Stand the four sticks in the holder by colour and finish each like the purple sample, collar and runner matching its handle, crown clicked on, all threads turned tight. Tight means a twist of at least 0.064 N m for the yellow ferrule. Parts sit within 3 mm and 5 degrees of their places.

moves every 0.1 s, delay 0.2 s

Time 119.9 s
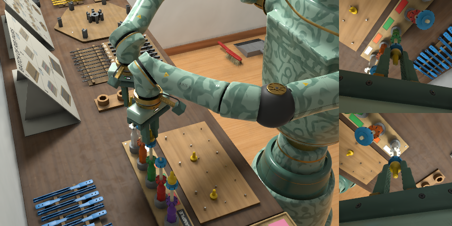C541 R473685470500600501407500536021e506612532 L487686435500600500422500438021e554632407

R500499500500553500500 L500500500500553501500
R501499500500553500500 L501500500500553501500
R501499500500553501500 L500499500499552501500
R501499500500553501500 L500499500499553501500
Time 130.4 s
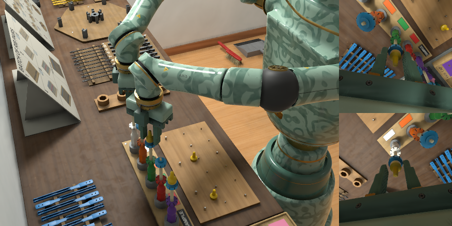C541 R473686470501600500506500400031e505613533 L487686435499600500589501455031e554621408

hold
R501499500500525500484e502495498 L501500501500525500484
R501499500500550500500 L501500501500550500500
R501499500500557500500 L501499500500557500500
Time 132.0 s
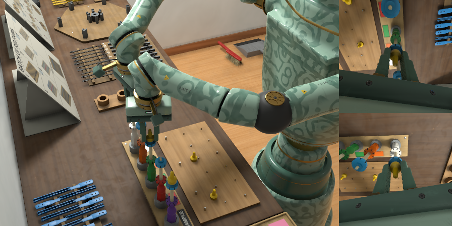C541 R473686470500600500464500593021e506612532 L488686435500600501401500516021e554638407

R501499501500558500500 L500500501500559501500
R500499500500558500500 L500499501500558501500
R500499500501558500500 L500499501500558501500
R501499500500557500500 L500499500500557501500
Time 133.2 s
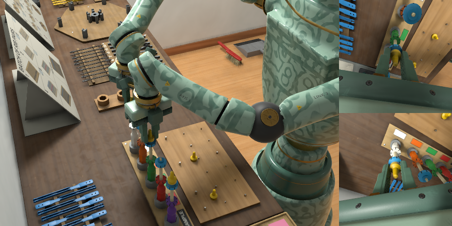C541 R473686470500600500584500445021e507610531 L487686435500600500589500545021e554648412

R501499500500500500500
R501499500500497500510 L501499500500496500510
R500499500500480500500 L501499500500480500500
R500499500500462500500 L500500500500462500500
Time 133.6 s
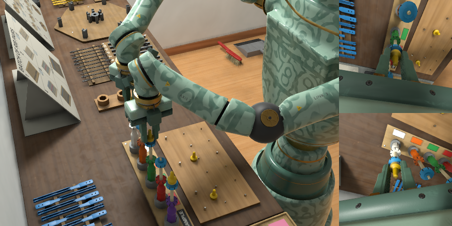C541 R473685470500600500584500446030e507610531 L487686435500600500589500546031e554648412

R501500501500454500500 L500500500500454500500
R501500501500454500500 L501499500500453500500
R501500500500453500500 L501499501500453500500
R501499500500453501500 L501499501500453500500
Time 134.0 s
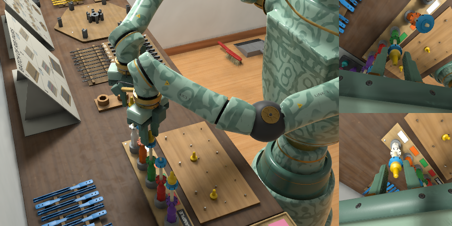C541 R473685471501600500600499507031e506611531 L487686435500600500543500590031e554646410

R501499500500452501500 L501499500500453500500
R501499500500456500500 L501500500500456500500
R500500500500473500500 L500499500500473500500
L500499500
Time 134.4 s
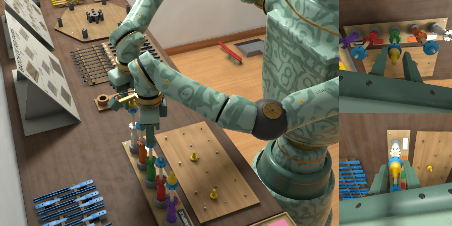C541 R474685470500600500571500570031e506611532 L488686435500600500474500597031e554643409

L501500501500499500500
hold
R501499500
hold
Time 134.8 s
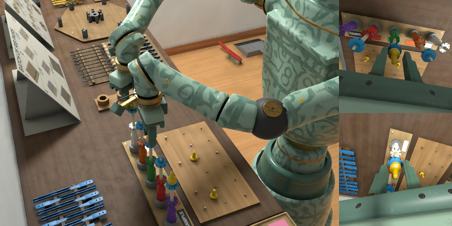C541 R473686470500600500565500576031e506612532 L487686435500600500467500594031e554643409

L500499500
R501499500500507500483 L500499500500507500484
R501499500500520500500 L501499500500520500500
R501499500500529500500 L501499500500529500500
R500499501500531500500 L500499500500532500500
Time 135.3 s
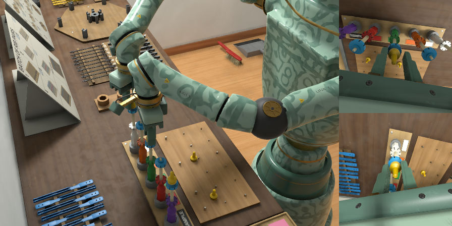C541 R473685470500600500576500566021e506611532 L487686435500600500481500598021e554643409

R500499501500532500500 L500499500500532501500
R501499500500535500500 L501499501500534501493
R501499500500533500500e502496498 L501499501499533500504
R501499500500528500500 L500499501499528500500
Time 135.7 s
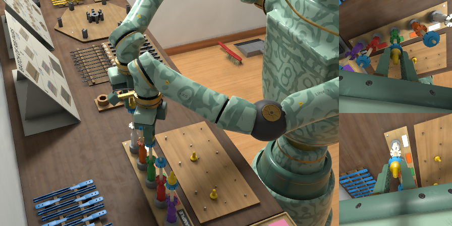C541 R473685470500600500598500521020e506611532 L487686435500600500530500595021e554646410

R500499501500519500504 L500499500500519500500
R500499501500509500500
hold
hold
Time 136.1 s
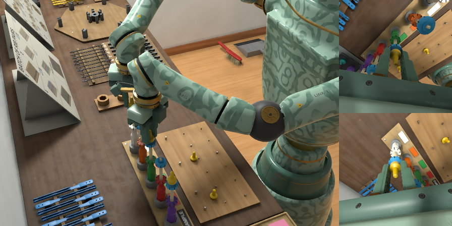C541 R473685470500600500600500493021e507610531 L487686435500600500556500583021e554647411

hold
hold
R501499500500501500511 L501499501500501501511
hold
L501500500500500500500
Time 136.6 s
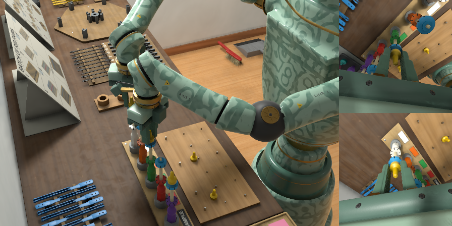C541 R473685470500600500600500492021e507610531 L487686435500600500557500582032e554647411

hold
R500497500 L500497500
R500493500 L501492500
R501485500 L501485501
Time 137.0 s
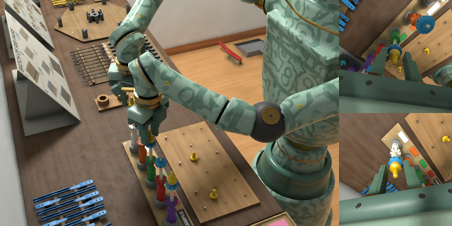C541 R473685470500600501600500492032e507610531 L487685435500600500557500582032e554647411

R501477501 L501478500
R503477500500490500500 L507477497500491500500
R508480498500472500500 L517482491500475500500e508484475
R515487496500460500500 L527495487500462499500
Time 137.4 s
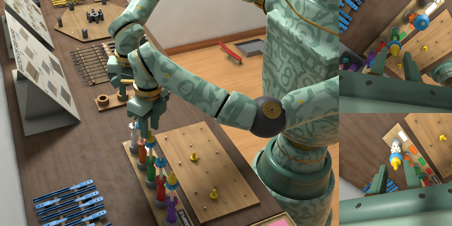C541 R474677470500600500600500498032e508606532 L488677435499600500552501585032e554642409

R520495494500454500500 L534509486500453499500
R522504495500453500500 L535521488500450499500
R522509495500452500500 L533529491501449499500
R520513496500452500500 L531533493501448499500
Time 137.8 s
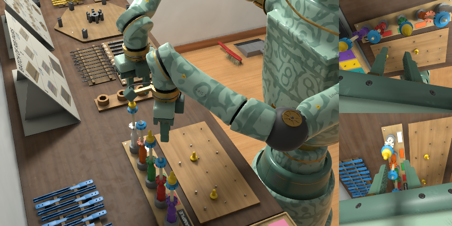C541 R481674468500600500579500561032e509603533 L501680429499600499488501599032e562639392

R519515496500453500500 L529535494500448499500
R519516497500453500500 L528536495500448499500
R518517497500452500500 L527536496500449500500
R517518497500452500500 L526536496500449500500
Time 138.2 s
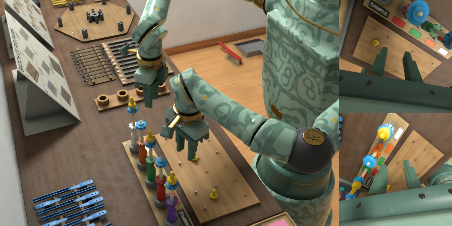C541 R490681466500600500518500598032e508605533 L514695426500600499421500561032e571643382

R516518497500453500500 L525536496501449500500
R516518497500452500500 L525537496501449500500
R516519497500452500500e499506494 L525535496500450499500
R516519497500453500500e500505494 L522530497500456499500
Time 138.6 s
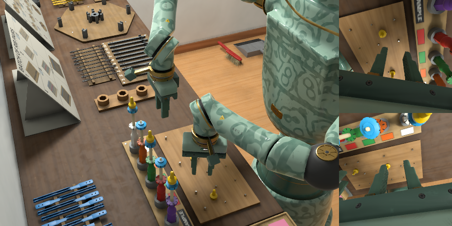C541 R497689465499600500446499584032e507609532 L525712424499600500401499486032e579647377

R515518498500453500500 L516523498500468500500
R515519498500452500500 L510513498500480500500
R514520498500452500500 L505505500500492500500
R514519497500453500500
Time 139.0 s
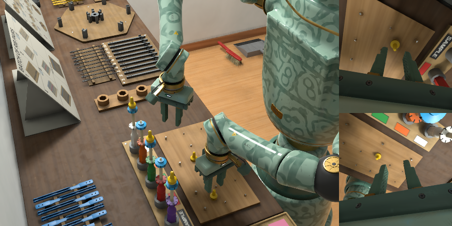C541 R504698464499600501403499526032e507612529 L532723423500600499421499439032e583651374

R514519497500453500500 L500500500500500500500
R515520498500452500500
R514520498500453500500 L500499500
R513519498500453499500
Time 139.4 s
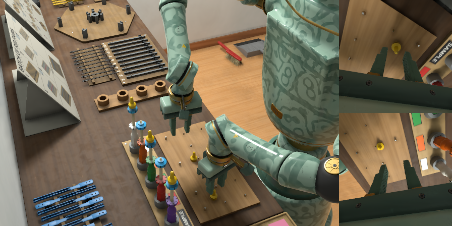C541 R510707462499600501412499453032e507617525 L532723423499600499422499438032e583652374

R514519498500452499500
R513519498499453500500
R514519498500454500500
R512517498500460500500e504505488
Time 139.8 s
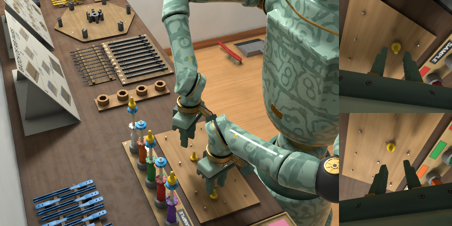C541 R516716461500600500466500406032e507622521 L532723423499600499422499438032e583651374

R509512498500470500500e503503492
R505506499500482500500e502502495
R502503500500493500500e501501498
hold
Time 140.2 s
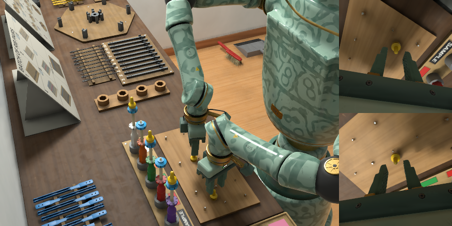C541 R520722460500600500513500401032e509624517 L532723423499600499422499438032e583651374

hold
hold
R501508501 L500508501
R501517501 L499517501
R500520500 L500520500
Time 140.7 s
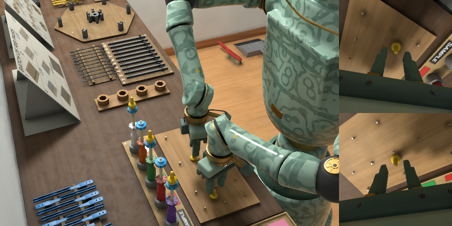C541 R520723460499600500514500401032e509625516 L532723423499600499422499438032e583652375

R500518500 L500518500
R501513500 L501513501
R501507500 L500507500
R500503500 L500503500
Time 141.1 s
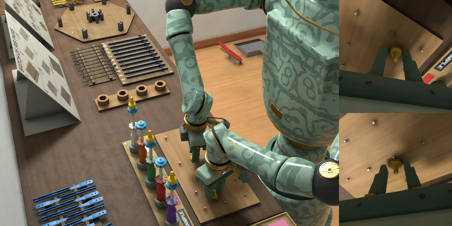C541 R520732460500600501513501401032e509631515 L532732423500600499422500438032e583657376

hold
hold
hold
R500499500500500500483 L501499500500500500483
hold
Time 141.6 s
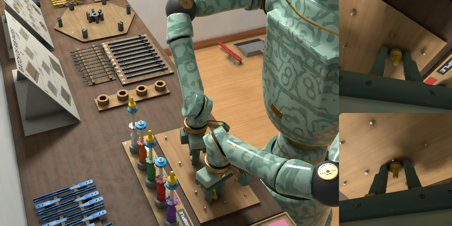C541 R520733460500600500514500401032e509632514 L532733423500600499422499438032e583658377

hold
hold
R501496501 L500496500
R501490501500500500493 L500489500500500500494
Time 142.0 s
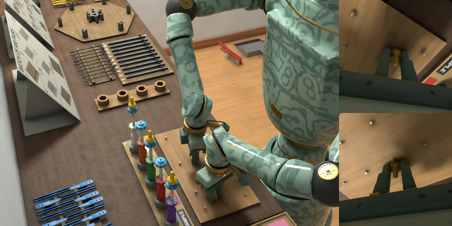C541 R520733460500600500514500401021e509632514 L532733423500600499422499438021e583658376

R497482502500500500504 L498481500500493500500
R491475504 L493474499500481500500
R483468506 L487466499500470500500
R477461508500501500500 L482459499500461500500
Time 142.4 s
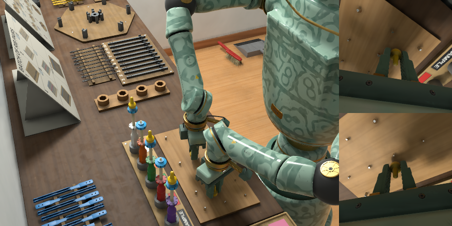C541 R518725461499600500514500401021e508626517 L530726423499600500431499428021e582653375

R473457508 L479457499500457500500
R471457506500501500500 L477457499500456499500
R470458503500502500500 L475458499500457499500
R469457501 L473458499500456500500
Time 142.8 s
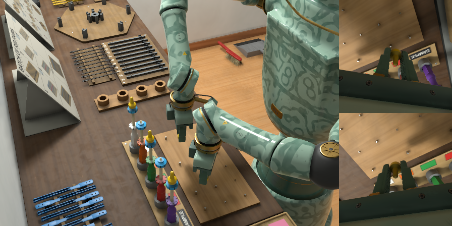C541 R506707464499600500512500401021e507615526 L521707422499600500487500401021e576640377

R469458497501501500500 L471459500500456500500
R468459493 L469461500500456500500
R468465488500501500500 L466467497499458501500
R468472481 L464474494499460501500
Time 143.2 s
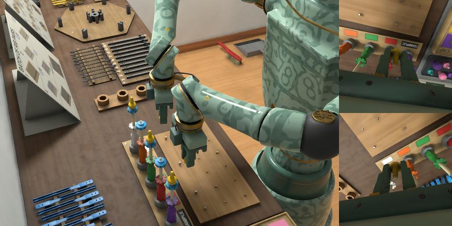C541 R492689463500600500511500401021e508608528 L509689422500600500552500415021e569625384

R474484478500501501500 L469485492500466501500
R485499480 L479498488500474501500
R494506486 L490504490500485501500
L497503495500494501500
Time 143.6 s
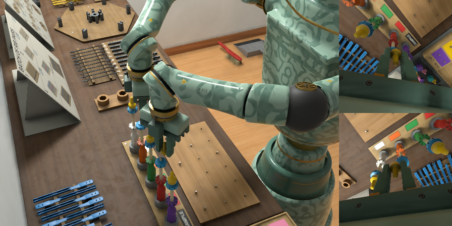C541 R481682455501600500509500400021e511610518 L495682419500600500588500452021e563620393

hold
hold
hold
R500501500 L501501501
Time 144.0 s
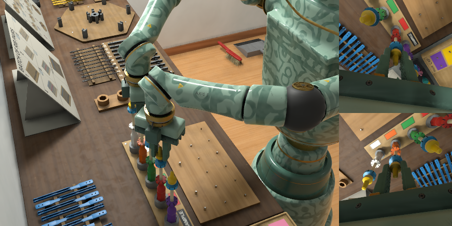C541 R481683453500600500509500400021e511611517 L495683417499600500590501457021e563621393

R500503500 L501502501
R500505500 L501505501
R501507500 L501507501
R501505500
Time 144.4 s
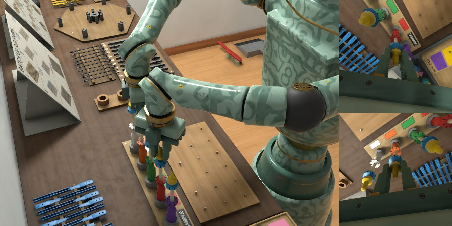C541 R481684453500600500509500400021e511612517 L495684418499600500590501457021e563622393

hold
hold
R500501501500524500500 L500501500500524500500
R500501501500547500500 L500501500500547500500
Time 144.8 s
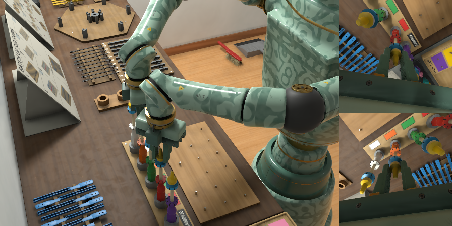C541 R481685453500600500509500400021e511613516 L495685418499600500590501457021e563622393

R500501500500554500500 L500501500500554500500
R500501500500555500500 L500501501499554500500
R501501501500555500500e502496497 L500501501500555500500
R501501501500555500500 L500500500500556500500
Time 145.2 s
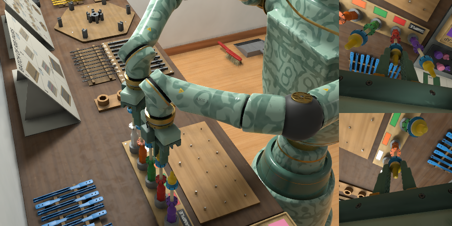C541 R481685453500600500437500422021e511613516 L495685418499600499535500406021e563628392

R501501500500555500500 L500500500500555500500
R499501501501557500500 L500500503500556501500
R500501500501555500500 L500500501500555500500
R501501500500554500500e499503501 L500500501500554500500
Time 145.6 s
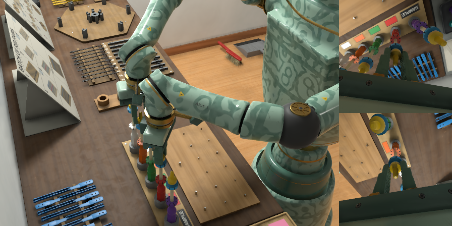C541 R481685453500600500400500496021e512611515 L495685418499600500453500412021e562633392

R501501501500554500500 L500500501500554500500
R501501501500555500500 L500500501500555501500
R501501500500555500500 L500500500500554501500
R501501500500555500500 L501500500500554500500
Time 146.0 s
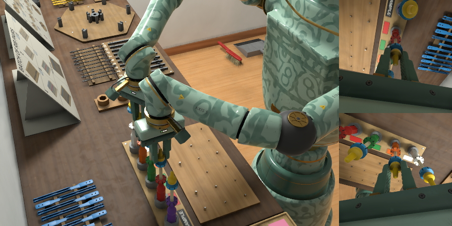C541 R481685453500600501430500571021e512612515 L495685418499600500403499477021e562639392

R500501501500555500500 L500500500500554500500
R500501501500555500500e498504502 L500500501500555500500
R501501501500555500500 L500499501500554501500
R501501501500556500500 L500499501500555501500
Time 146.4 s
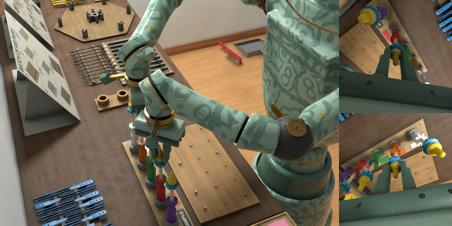C541 R481685453500600501506499600021e512612515 L495686418500600500418500557021e562644394

R501501500500555500500 L500499500500554501500
R501501500500555500500 L500500500500555501500
R500501500500554500500 L500500501500554500500
R500501500500555500500 L500499501500555500500
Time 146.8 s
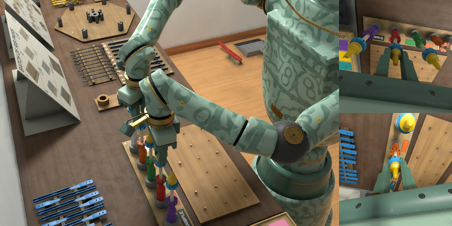C541 R481685453500600500579500562021e512611515 L495686417500600500488500599021e562648396

R501501501500555500500e498503502 L500499501500554501500e500507503
R501501501500551500500 L500499501500550501500e499511507
R500501501500532500500 L500499501500531500500
L500500500500510500500
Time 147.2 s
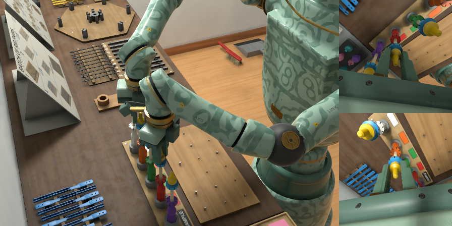C541 R481685453500600500599500484021e512612516 L495685418500600500564501577021e561653398

R501501500
R501501500500500500500
R500500500 L500499500500500500500
hold
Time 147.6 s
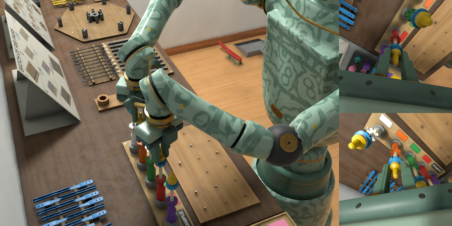C541 R481685453500600500597500475021e512612515 L495686418500600500571500571021e561653399

hold
hold
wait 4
R500499500500496500510 L501500501500496500510
R501500500500477500500 L501500501500477500500
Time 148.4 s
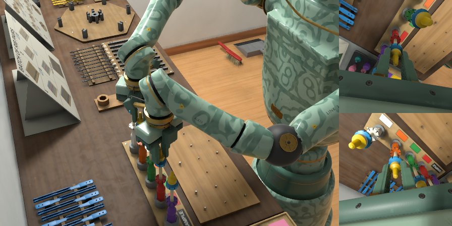C541 R481685453500600500597500475021e512612515 L495686418500600500571500570021e561653399

R501501500500457500500 L500499500500457500500
R501500501500449500500 L500499499500448500500
R501500501500447500500 L501499500500447500500
R501500500500447500500 L501500501501447500500
